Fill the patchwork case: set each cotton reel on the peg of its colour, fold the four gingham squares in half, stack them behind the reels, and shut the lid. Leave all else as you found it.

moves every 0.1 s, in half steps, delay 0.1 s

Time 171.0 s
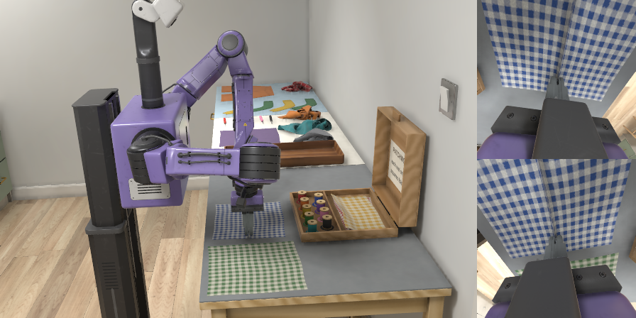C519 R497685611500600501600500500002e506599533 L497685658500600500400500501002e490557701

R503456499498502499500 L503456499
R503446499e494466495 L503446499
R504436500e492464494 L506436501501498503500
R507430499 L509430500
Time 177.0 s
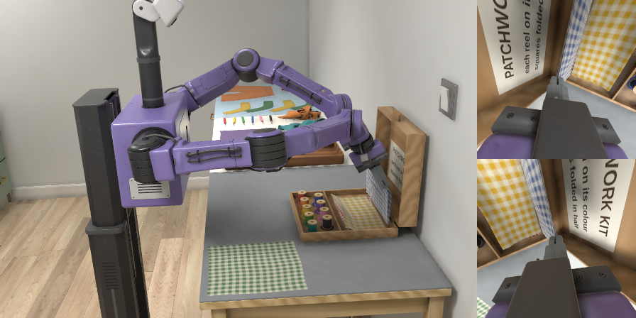C519 R597650609547588501588453502002e510597551 L596650656547588501412547498002e502573695

hold
hold
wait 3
R498502499 L498502499
R498506499 L498506499
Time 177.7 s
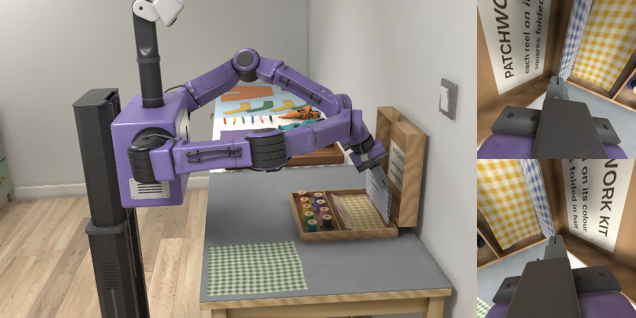C519 R597650609547588501588453502002e510597551 L596650656547588501412547497002e502573695

R496512500 L495512497
R494518499 L492518498
R491526500 L489526499
R487532500 L487532498
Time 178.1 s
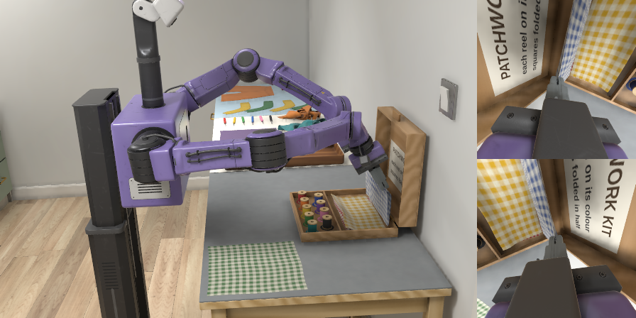C519 R597652609547588501588453502002e510598550 L595652656547588501412547497002e502573695

R482534500 L482534500
R478536500e496516480 L478536500
R471534499499500502500 L473534500
R469534500 L469532500
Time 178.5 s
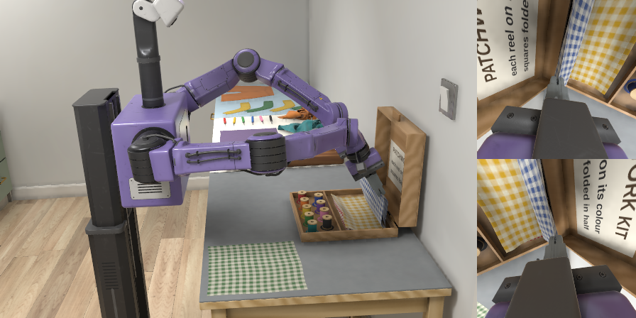C519 R594657609547588501588453502002e510599548 L593657656547588501412547497002e502573695

R467532499 L469532500499500502500
R467532499499500502500 L467532499e497496505
R467532499501500503500 L467532499e497498505
R466530501 L467532499501500503500
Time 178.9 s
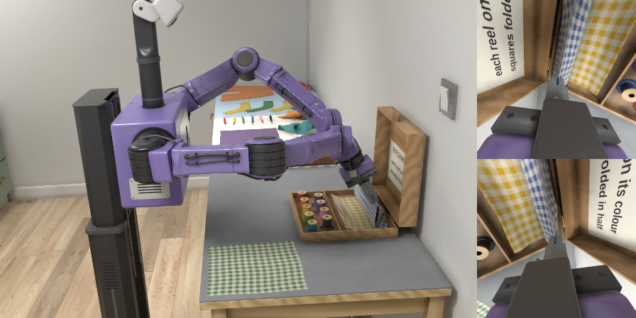C519 R589662608547589501588453502002e510601545 L588662656547588501412547497002e502572695

R467532499501500503500 L467532499
R467532499 L467530499501500503500
R467532499 L466532501
R466532501499500502500 L466532501
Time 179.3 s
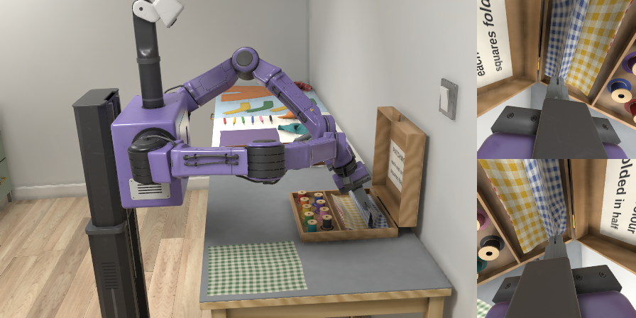C519 R584667608545589501589454502002e509602543 L583667656546589501411546497002e501571695

R467532499499500502500 L466532501499500502500
R466532501e497514487 L467530499
R464530500501500503500 L464530500500500504500
R464528500 L464528500
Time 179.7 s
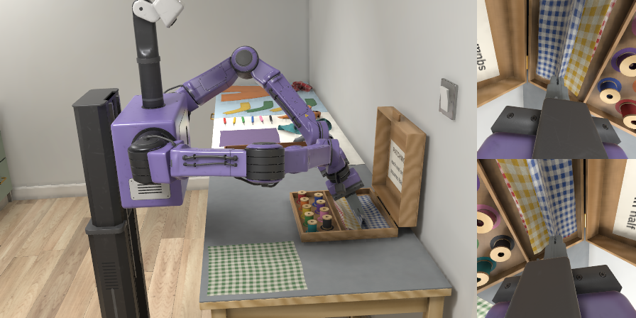C519 R579672608545589501589455503002e508603540 L577672656545589501411545497002e501570693

R464526500501500503500 L464526500
R466524501 L464524500
R469522500498500504500 L469520500499500502500
R473518500 L473518500
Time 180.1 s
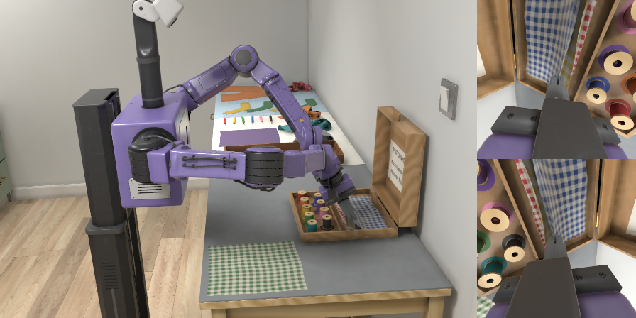C519 R573676608544590501590456502002e508604538 L572676656544590501410544497002e500568691

R480514499 L480514499
R487508500 L487510500e500500500
R491506500 L491506500
hold
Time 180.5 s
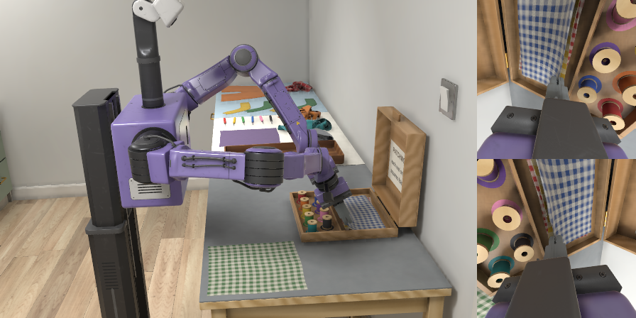C519 R571678608543590501590457503002e508604538 L569678656543590501410543497002e500568691

hold
hold
hold
R500500500500500500512 L500500500500500500512
hold
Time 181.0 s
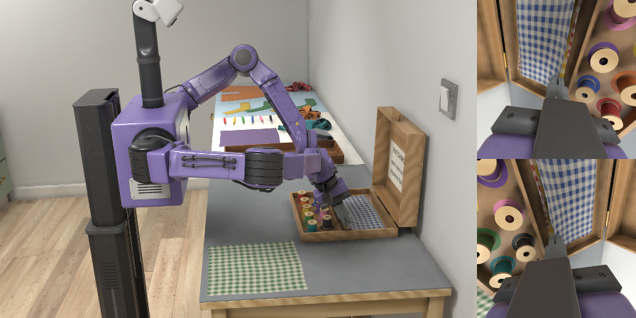C519 R570678608543590501590457503002e508604538 L569678656543590501410543497002e500568691

hold
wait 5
R498496499 L497496501
R496494500 L496494500
R491488500502500501500 L490488502501500503500
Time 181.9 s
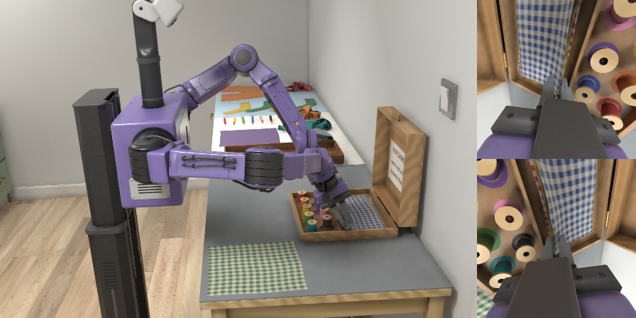C519 R570678608543590501590457503014e508604538 L569678656543590501410543497014e500568691

R487484500 L487484500
R482476500e496494487 L482476500
R480470499 L480470499
R479464501 L480464499
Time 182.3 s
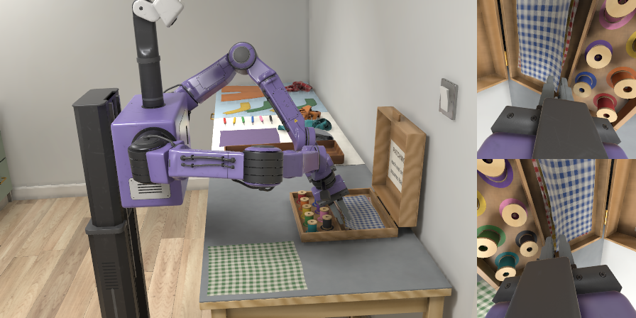C519 R568675608542591501591458502014e507603536 L567675656542591501409542497014e498565692

R482460500501500503500 L482462500501500503500
R487460500500500504500 L487460500499500506500
R489460499500500509500 L488458501500500509500e485494535
R493458501499500511500 L493458501499500511500
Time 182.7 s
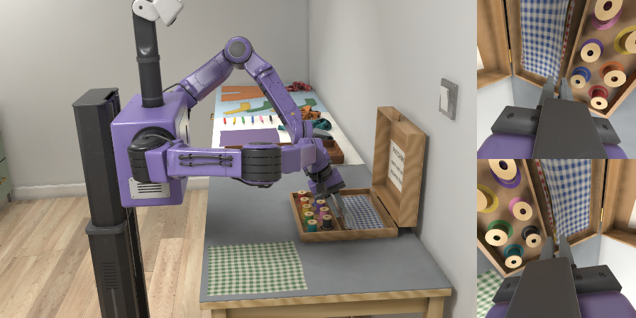C519 R566669608541591502591459502014e506599534 L564669656540592501408540497014e496562695

R493460501498500513500 L494460499501500512500
R495464502499500511500 L496466500499500511500
R496472500 L496472500500500509500
R498482499500500504500
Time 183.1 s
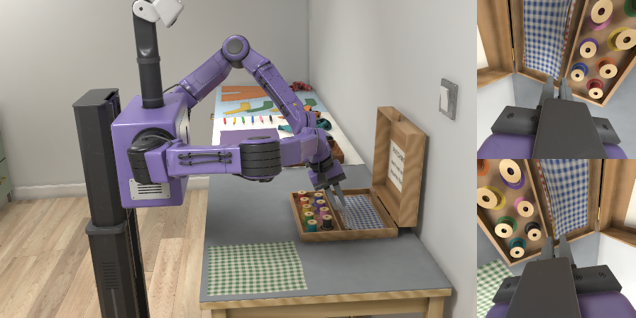C519 R565664608536593501593464502014e506597535 L563664656535594501407535497014e494561699

L498490499
hold
hold
L500500500
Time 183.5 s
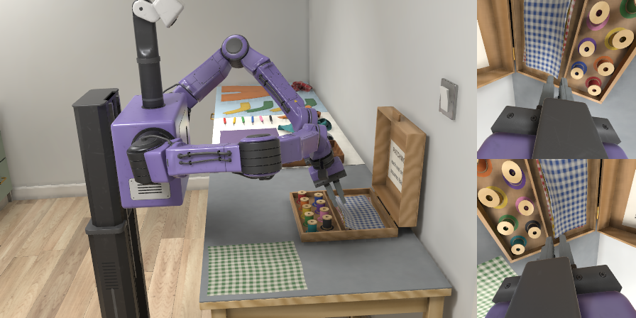C519 R565662608535594501594465502014e506596535 L563662656534594501406534497014e494561700

hold
R498500499500500500530 L498500499500500500530
R492500494501500503500 L494500495
R486500484 L488498485499500502500
R472498470500500504500 L474498471500500504500
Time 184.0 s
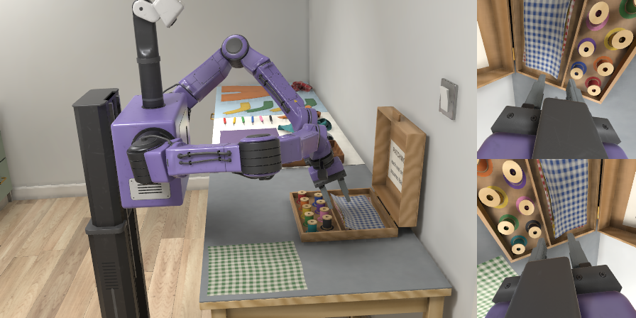C519 R564662607534594501594466502044e506596534 L563662655534594501406534497044e494561699

R462496456499500506500e479496453 L462496456499500506500
R446494437500500509500e469496437 L446494439500502509500
R433494424501500512500e459496426 L433494424499502511500
R423492412500500513500e446494412 L425492413500502513500
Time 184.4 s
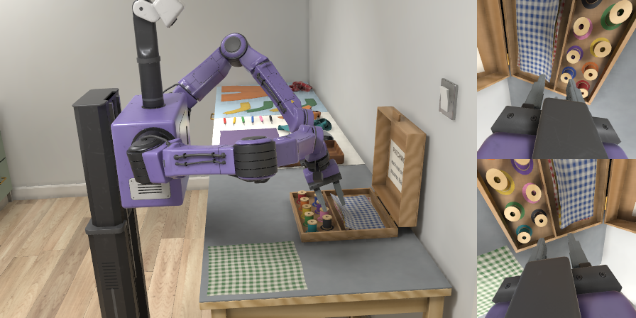C519 R558662601531595501595469502044e503595529 L557662649531595501405531498044e493560697

R417494407499502515500e440496414 L421492409500502513500
R415492406499502515500e433498415 L417492407500502513500
R413494405498502517500e426498416 L415494406499502515500
R413494407499500515500e420502419 L415496406499500515500
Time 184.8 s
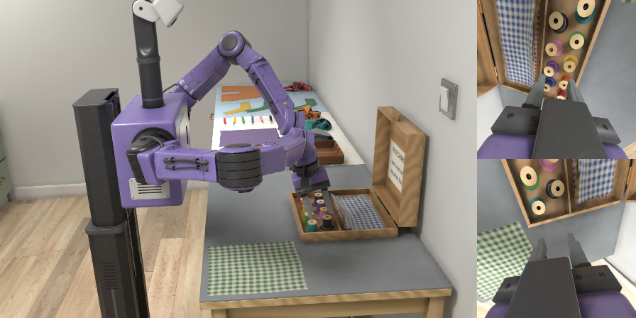C519 R544661585523597501597477502044e492594512 L544661633523597501403523499044e492557687

R413498407499500515500e413508420 L413498407499500515500
R410502408499500515500e409512427 L412500409500500513500
R408506407499500515500e401520430 L409504409500500513500
R406508410499500515500e397524437 L408508411500500513500
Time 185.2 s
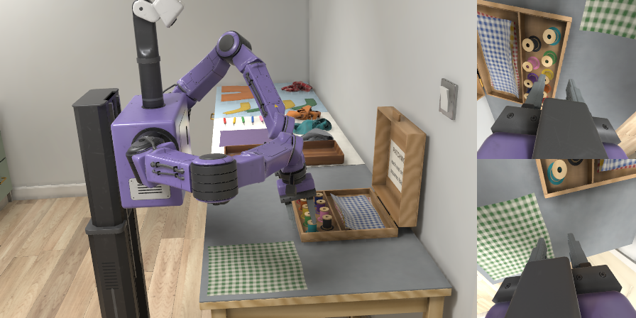C519 R531660571516599501599484502044e478596500 L530660619516599500401516499044e491556678

R406510410499500515500 L408510411500500513500
R405512412499500515500 L407512413499500515500
R407512413499500515500 L407512413497500514500
R408512416497500514500 L408512416498500513500
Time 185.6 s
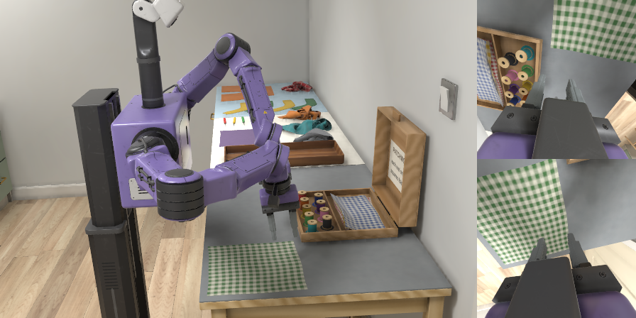C519 R517662557509600501600491501044e460601491 L516662605509600500400509498044e490557668

R412512417497500514500 L412512417498502513500
R419510426498500513500 L421510426499502511500e497520447
R431510436499500511500 L430508438499500511500e505526462
R448508452500500509500 L447506453500500509500e512526477
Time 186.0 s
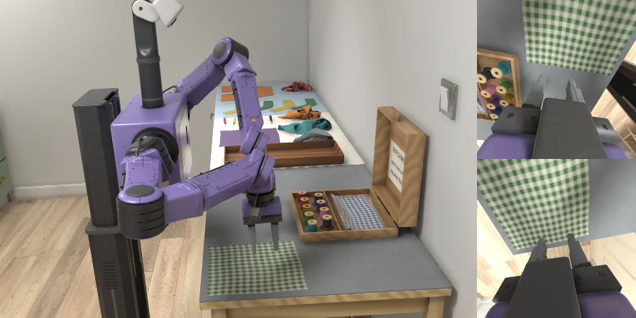C519 R504664545503600501600497501044e442607488 L504664593503600500400503499044e489559660

R462506465 L463504468e512524486
L479502480
R488502489
R496500496499500502500
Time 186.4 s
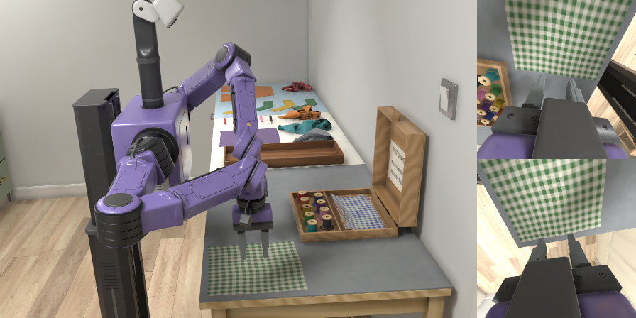C519 R500664541501600501600499502044e435609488 L499664589500600500400500499044e491562658

hold
hold
hold
R500508500 L500508500
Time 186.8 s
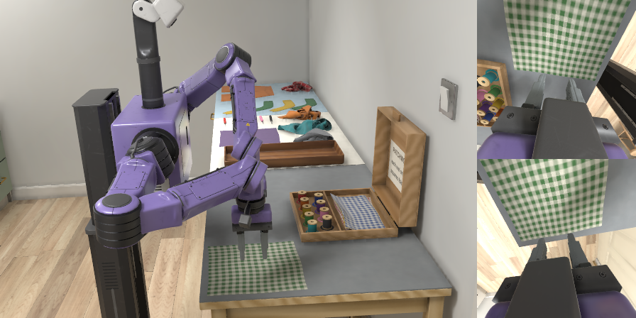C519 R500664541500600500600500502044e434609488 L499664588500600500400500499044e491562658

R501518498500498500500 L500518500500498500500
R504534497 L499534497500496500500e515524492
R506548496498496499500 L499548497e524538492
R505560498498496499500 L499560497499494502500e532550494
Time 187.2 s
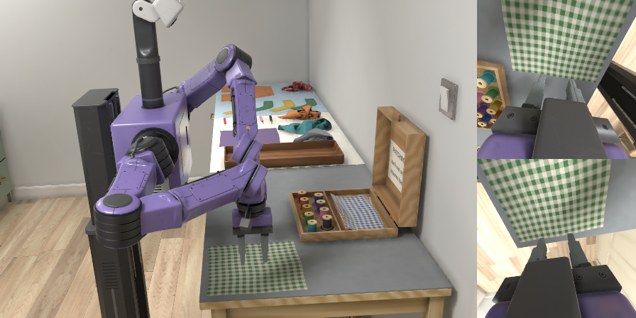C519 R500668540500600500600500502044e435609488 L499668588500600500400500497044e492565656

R505564498498494499500 L499566497e532556494
R503562499500496500500 L497564496e533558497
R503556499 L497558496498498499500e530558497
R500548500 L498548499e526550502
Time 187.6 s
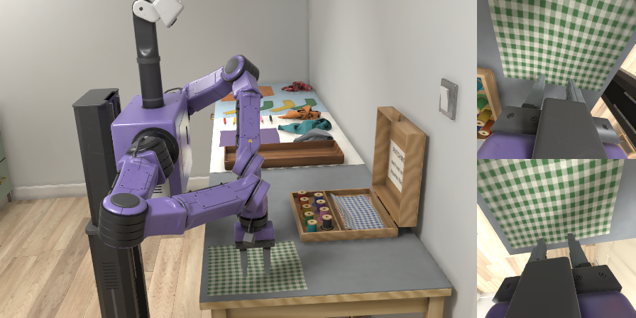C519 R501677540500600500600500505044e436609488 L499677588499600500400499496044e496572656

R500540500 L500540500e521544502
R500530500 L500530500e516534504
R500520500 L500522500e513528505
R500512500
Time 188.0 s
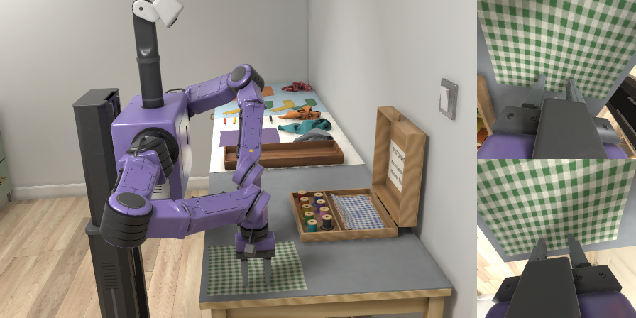C519 R501683540500600500600500505044e438609488 L498684588500600499400500495044e500580656

R500506500
hold
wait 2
L499502502
R500504500 L499504502
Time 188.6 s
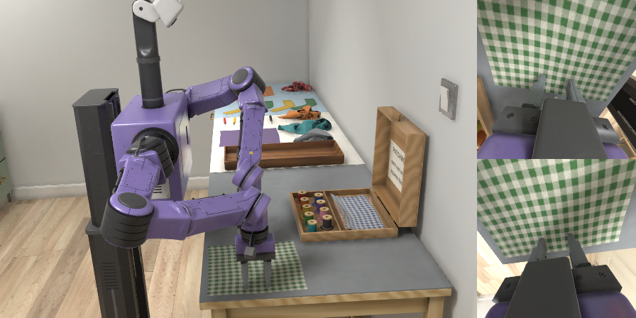C519 R501684540500600500600500505044e439609488 L498684588500600499400500495044e501581656

R500506500 L500506500
R500508500 L500508500
R500508500 L500508500
R500508500 L500508500
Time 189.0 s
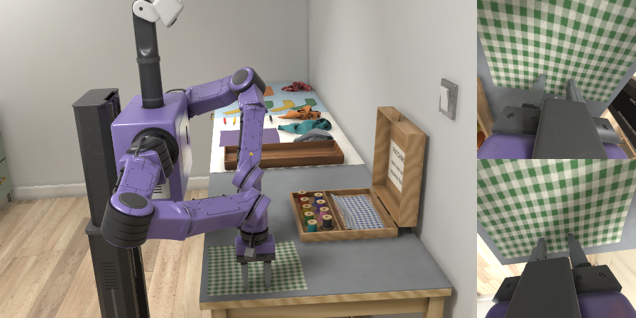C519 R501685540500600500600500505044e439609488 L498685588500600499400500495044e501581656

hold
L500510500
hold
hold
R500506500500500500497 L500508500502500501497
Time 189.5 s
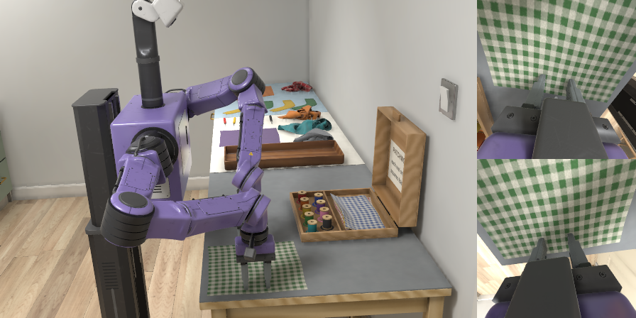C519 R501685540500600500600500505044e439609488 L498685588500600499400500495044e501581656

hold
R502506501500500500497 L500506500500500500497
hold
R502504501500500500497 L500506500500500500497
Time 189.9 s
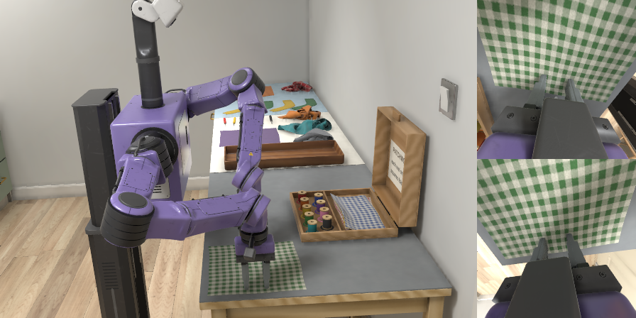C519 R500685540500600500600500505039e439609488 L498685588500600500400500495040e501581656

hold
R500504500500500500497 L502506501500500500497
hold
R501506498500500500497 L502506501500500500497
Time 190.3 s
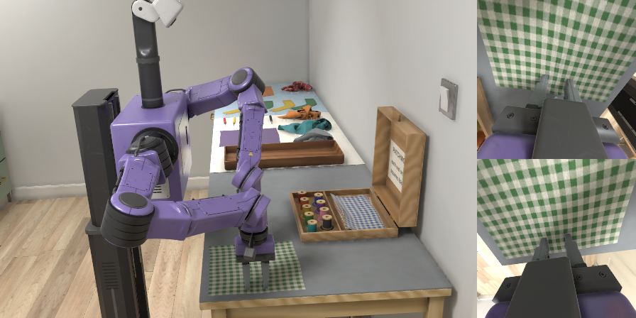C519 R500685540500600500600500505035e439609488 L498685588500600500400500495035e501581656

hold
R503506499500500500497 L500506500500500500497
hold
R503504499500500500497 L500506500500500500497
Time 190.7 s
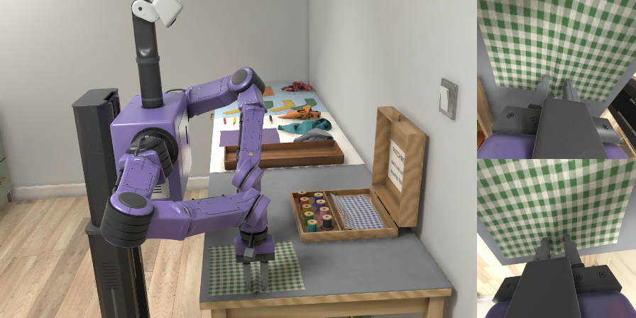C519 R500685540500600500600500505030e439609488 L498685588500600499400500495031e501581656

hold
R501506498500500500497 L502506501500500500497
hold
R501506498500500500497 L502506501500500500497
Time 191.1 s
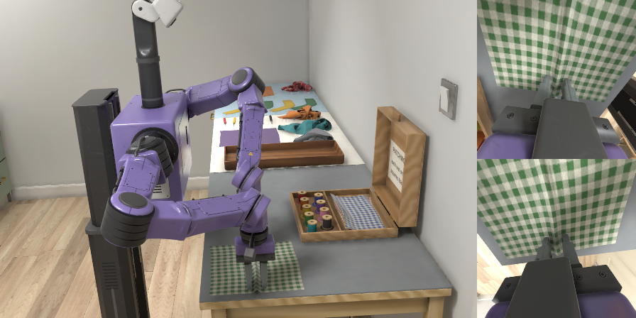C519 R501685540500600500600500505025e439609488 L498685588500600499400500495026e501581656

hold
R503506499500500500497 L502506501500500500497
hold
R503504499500500500497 L502506501500500500497
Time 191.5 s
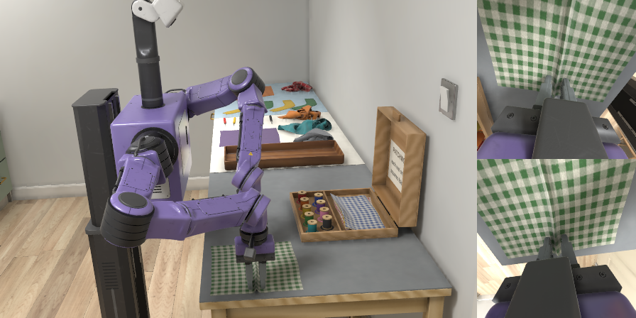C519 R501685540500600500600500505021e439609488 L498685588500600499400500495022e501581656

R501506498
R501506498500500500497 L500506500502500501497
hold
R501506498500500500497 L500506500500500500497
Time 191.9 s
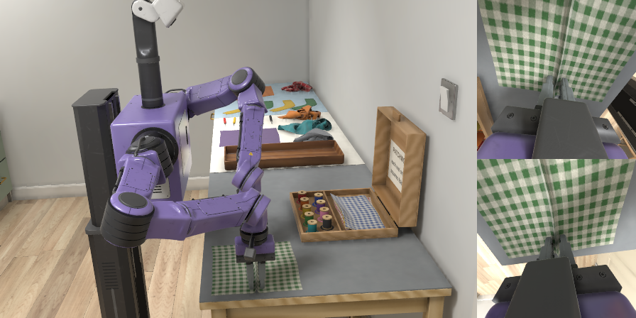C519 R501685540500600500600500505016e439609488 L498685588500600500400500495017e501581656

hold
R501504498500502500497 L500508500500500500497
hold
R503506499500500500497 L502506501500502500497
